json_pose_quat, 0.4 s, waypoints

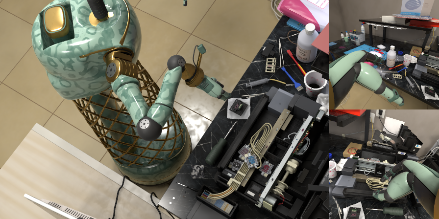R 372 -279 274, 44 21 -87, 39 -92 -2, 14, tips 13 20 105, 13 57 105, 5 37 63. L 370 81 293, 10 -74 -67, -99 -10 -3, 81, tips 13 10 103, 18 -89 104, 3 -89 105. Camera 278 -1037 1772, -6 44 -89, 97 -19 -16
{"right": {"position": [0.372, -0.279, 0.274], "rotation": [0.062, -0.949, -0.192, -0.244], "gripper": 0.014, "thumb": [0.013, 0.020, 0.105], "index": [0.013, 0.057, 0.105], "middle": [0.005, 0.037, 0.063]}, "left": {"position": [0.370, 0.081, 0.293], "rotation": [0.261, 0.674, -0.617, 0.310], "gripper": 0.081, "thumb": [0.013, 0.010, 0.103], "index": [0.018, -0.089, 0.104], "middle": [0.003, -0.089, 0.105]}}

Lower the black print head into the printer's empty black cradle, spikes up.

{"right": {"position": [0.386, -0.253, 0.207], "rotation": [0.028, -0.950, -0.277, -0.140], "gripper": 0.000, "thumb": [0.013, 0.034, 0.102], "index": [0.014, 0.043, 0.102], "middle": [0.005, 0.037, 0.061]}, "left": {"rotation": [0.262, 0.674, -0.617, 0.311]}}
